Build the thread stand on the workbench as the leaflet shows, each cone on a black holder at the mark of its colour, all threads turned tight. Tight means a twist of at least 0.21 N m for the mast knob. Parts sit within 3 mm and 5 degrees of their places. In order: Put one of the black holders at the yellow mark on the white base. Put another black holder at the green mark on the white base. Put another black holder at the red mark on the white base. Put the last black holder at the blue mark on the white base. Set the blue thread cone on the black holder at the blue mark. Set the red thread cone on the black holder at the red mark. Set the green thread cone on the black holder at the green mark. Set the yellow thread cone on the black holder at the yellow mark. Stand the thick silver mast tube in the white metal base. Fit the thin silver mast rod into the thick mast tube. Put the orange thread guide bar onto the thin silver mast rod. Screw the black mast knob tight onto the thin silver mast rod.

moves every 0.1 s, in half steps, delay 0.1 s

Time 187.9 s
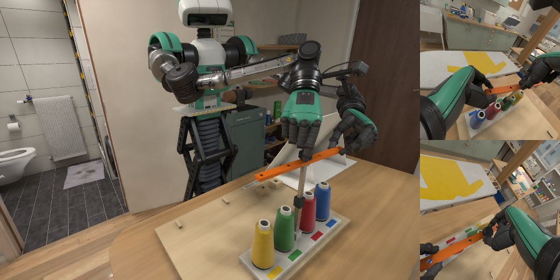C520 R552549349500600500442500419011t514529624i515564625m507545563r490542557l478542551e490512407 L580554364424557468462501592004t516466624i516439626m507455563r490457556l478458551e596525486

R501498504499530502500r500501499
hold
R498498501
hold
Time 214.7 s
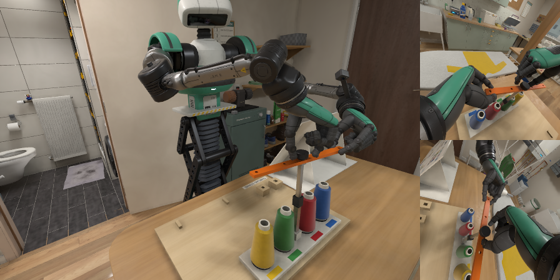C520 R552549349499600500599501512023t515520624i515573625m506543574r490541566l478540559e467511398 L580554364424557468462501593004t516466624i516439626m507455563r490457556l478458551e596526486

R493502512
hold
hold
hold
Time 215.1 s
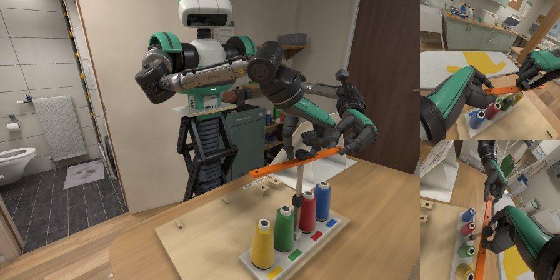C520 R551550351499600500599501512023t515520624i515573625m506543574r490541566l478540559e465512398 L580554364424557468462501593004t516466624i516439626m507455563r490457556l478458551e596526486

hold
hold
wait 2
R498498501
hold
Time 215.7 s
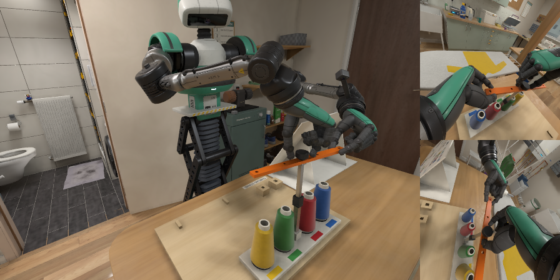C520 R551550351499600500599501512023t515520624i515573625m506543574r490541566l478540559e465512398 L580554364424557468462501593004t516466624i516439626m507455563r490457556l478458551e596526486

hold
hold
Rt500504500i500495500
R502498501500502500500
Rt500504500i500495500
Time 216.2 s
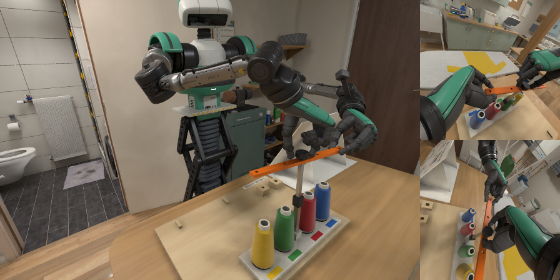C520 R551550351499600500599501511018t515523624i515569625m506543574r490541566l478540559e465512398 L580554364424557468462501593004t516466624i516439626m507455563r490457556l478458551e596526486

Rt500504500i500495500
R500500500500502500500i500495500
R500500500500504500500t500503500i500495500 Lt503483494i502517494
R498500499500512500500t500505499i500494498
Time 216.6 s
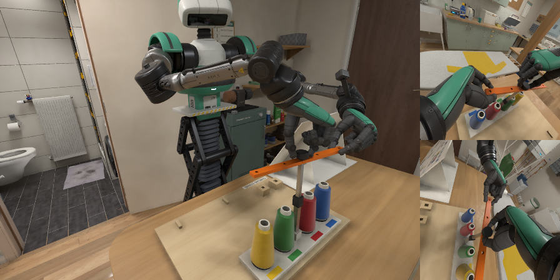C520 R551550351499600500599501510014t515526624i515566626m506543574r490541566l478540559e465512398 L580554364424557468462501593004t516466624i516439626m507455563r490457556l478458551e596526486

R500500500500526500500t501517495i502482494m500500498r500500498l501500498e472498497
R500500500500556500500t503529489i505472488m500500497r500500497
R500498500500584500500t504532487i506469486m500500497r500500497l501500497
R499498502500598500500t505532487i506469486m500500497r500500497
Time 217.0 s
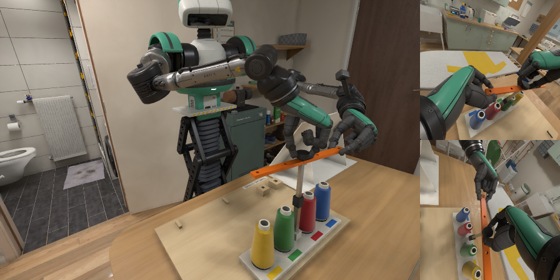C520 R551550350499600500598501480010t514528624i515564625m507543572r490541563l479540557e460512398 L580554364424557468462501593004t516466624i516439626m507455563r490457556l478458551e596526486

R501498502500600500500m500500497r500500497l500500498
R501498502500602500500m500500497r500500497l500500498
R504498501499604502500m500500497r500500497l500500498
R504498499499606502500
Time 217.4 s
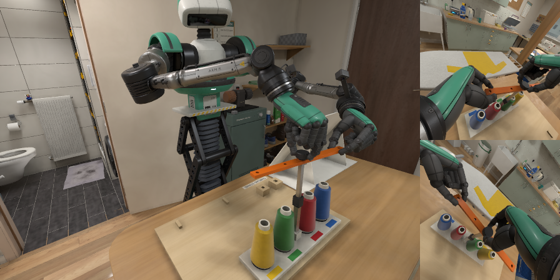C520 R551550350500600501552501414010t514529624i515564625m507543567r490540559l479540554e458512397 L580554364424557468462501593004t516466624i516439626m507455563r490457556l478458551e596526486

R505498497501608502500m500500497r500501497l500501498e580492511
R502500499501608502500
R502498499501606504500
R502498499501602504500m500501498r499501499l500501499
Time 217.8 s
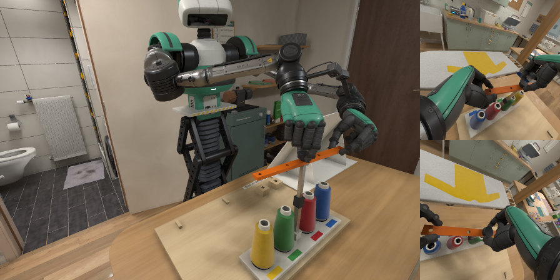C520 R551550350501600501486501401010t514529624i515564625m507543565r490541557l478541552e471511399 L580554364424557468462501592004t516466624i516439626m507455563r490457556l478458551e596526486

R502498499499598504500
R501500502499574504500
R501500504501538502500m500501499r500501499
hold
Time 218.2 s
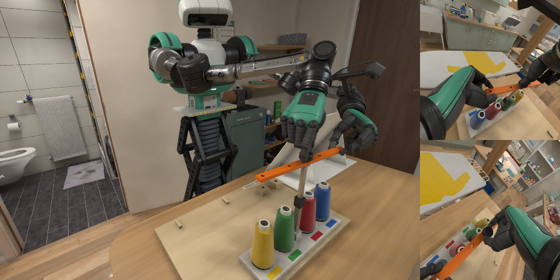C520 R552550349500600500433500426010t514529624i515564625m507545563r490542556l478542551e492508407 L581554364424557468462501592004t517466624i516439626m507455563r490457556l478458551e596526486

hold
hold
hold
hold
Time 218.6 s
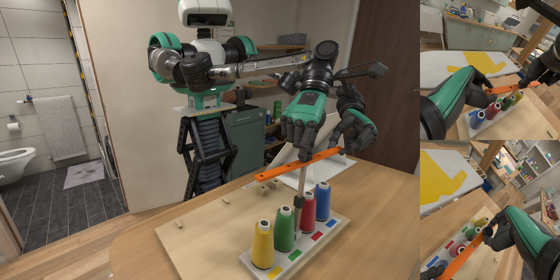C520 R552550349499600501432500427011t514529624i515564625m507545562r490542556l478542551e494507409 L580554364424557468462501592004t517466624i516439626m507455563r490457556l478458551e596526486

R503500505
hold
hold
hold
Rt503516495i503483494
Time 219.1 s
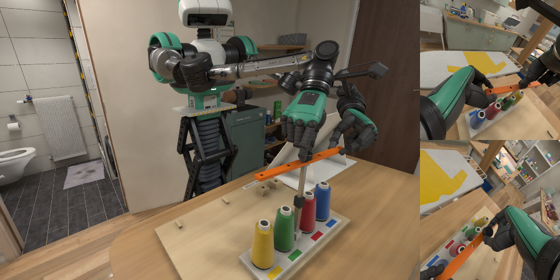C520 R552550350499600501432500427011t514529624i515564625m507545562r490542556l478542551e494507409 L581554364424557468462501592004t517466624i516439626m507455563r490457556l478458551e596526486

R501500502500498500500t500499500i500499500
Ri500501500 Lt501483494
R500500500500496500500t500498500i500501500
R499500502500488500500t500498500i500501500
R498500501500472500500t500497500i500501500e463508478
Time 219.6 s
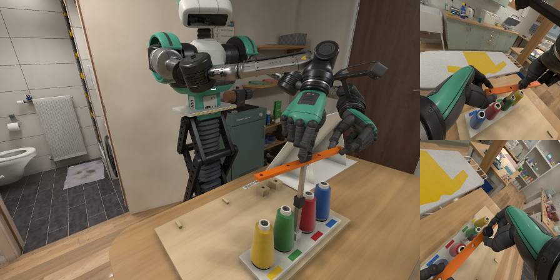C520 R552550350499600500434500425015t514527624i515568626m507545562r490542556l478542551e493508408 L580554364424557468462501592004t516466624i516439626m507455563r490457556l478458551e596526486

R498500499500442500500t500494500i500505499m500499504r500500503l500499502
R498498499502412499500m500498507r500499504l501497503
R497498503502398499500t501497501m500499508r500498507l501498505e391514460
R495498503501394498500i500500501m499500506l500499503
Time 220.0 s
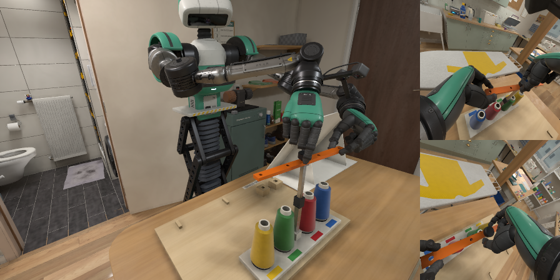C520 R552550350499600501467500406021t514522624i515572625m507544566r490542558l478540553e481510402 L580554364424557468462501593004t516466624i516439626m507455563r490457556l478458551e596526486

R498498501501394498500m499500505r500500504l500500502
R499498502501394498500m500500502r500500502l500500502
R500498500501394496500m500500502r500500502e436498491
R499498498501394496500l501500502
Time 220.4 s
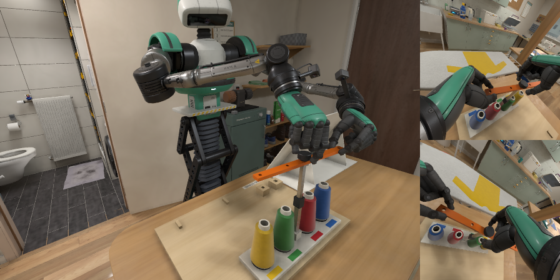C520 R552550350498600501542501409022t515521625i515573626m506543573r490541564l478539557e462512398 L580554364424557468462501592004t516466624i516439626m507455563r490457556l478458551e596526486

R497496495501396496500r500500502
R499498496501400496500
R501498496501400498500l500500501
R501498498501402498500
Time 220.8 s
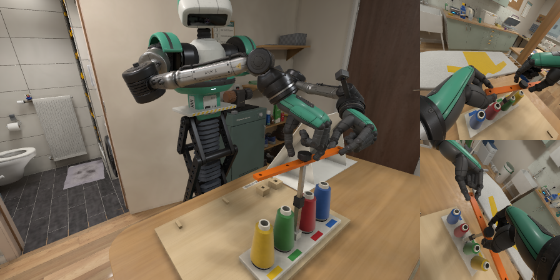C520 R552550350498600500596502472022t515521625i515573626m506543574r490541566l479539559e460512398 L580554364424557468462501592004t516466624i516439626m507455563r490457556l478458551e596525486

R502498499501432496500
R502498501501470498500
hold
hold
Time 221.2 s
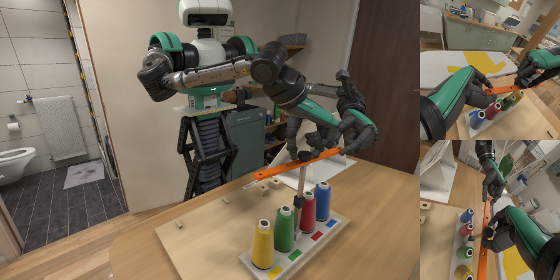C520 R552550350499600501599500512022t515521625i515573626m506543574r490541566l479539560e467511398 L581554364424557468462501592004t516466624i516439626m507455563r490457556l478458551e596525486

hold
R498500499
hold
Rt500505500i500494500
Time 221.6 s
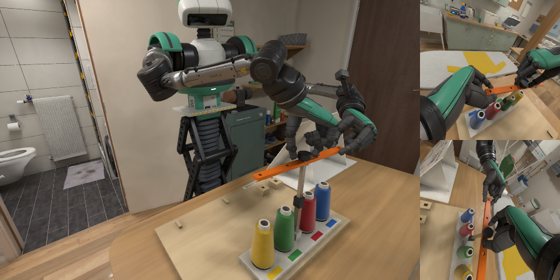C520 R552550350499600501599501512022t515521625i515573626m506543574r490541566l479539560e467511398 L580554364424557468462501592004t516466624i516439626m507455563r490457556l478458551e596525486

R499500498500502500500t500506500i500493500
R497502495t500506500i500493500
Rt500505500i501493500
R498500499500502500500t500503499i500495499
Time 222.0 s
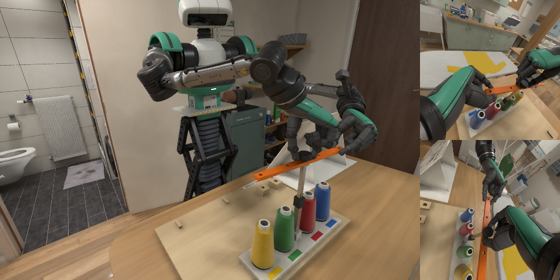C520 R552550349499600501599501511014t515526625i515567626m506543574r490541566l479539560e467511398 L580554364424557468462501592004t516466624i516439626m507455563r490457556l478458551e596525486

Rt501515495i502483494m500500498r500500498l500500498
R500500500500506500500t503528490i505472488m500500497r500500497l501500497
R500500500500516500500t503534486i506467485m500500497r500500497
R499498502500534500500t503528490i504473489m500500497r500500497l501501497
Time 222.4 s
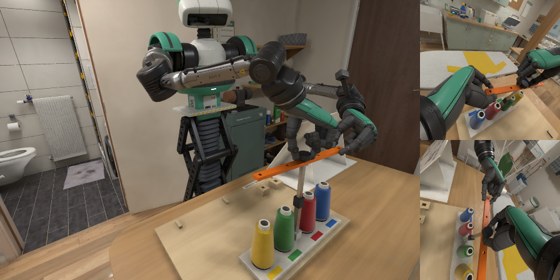C520 R552550349499600501600501507011t515528624i518564625m506544572r490541564l479539557e465511398 L580554364424557468462501592004t516466624i516439626m507455563r490457556l478458551e596525486

R499498502499564502500t503519494i500481493m500500497r500500497
R499498504499590502500t504515496i502486496m500500497r500500497l500500498
R501498504500602500500t504518495i503483495m500500497r500500497l500500498e469510500
R501498502500604500500t503522493i503480493m500500497l500501498
